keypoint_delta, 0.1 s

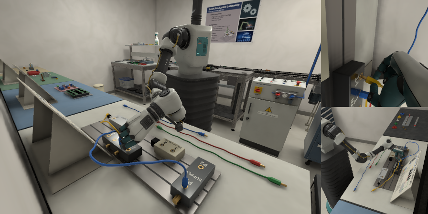R -129 314 430, -76 63 16, -21 -1 -98, 1, tips 17 35 107, 18 57 109, 6 45 63, -10 43 56, -22 42 51. Base. Camera 385, 0 38 92, 100 0 0

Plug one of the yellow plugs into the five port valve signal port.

R507504499499500496501501505t504520488i505480485m500500500r500500500l501500500 B500500500
